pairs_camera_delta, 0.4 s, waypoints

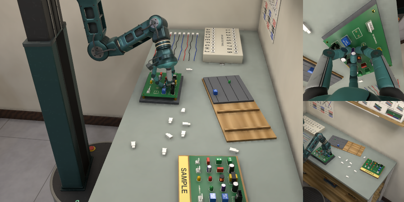R 56 -68 1316, 4 83 55, -33 -51 79, 12, tips 0 -15 152, 12 7 152, -12 7 152. Base. Camera 715, -4 -84 -55

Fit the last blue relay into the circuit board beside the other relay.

position x=+0 y=+0 z=+0 grip=+5 thumb thumb_x=+0 thumb_y=-2 thumb_z=+1 index index_x=+3 index_y=+2 index_z=+1 middle middle_x=-2 middle_y=+1 middle_z=+0 | base forward=+0 left=+0 turn_left=+0.0
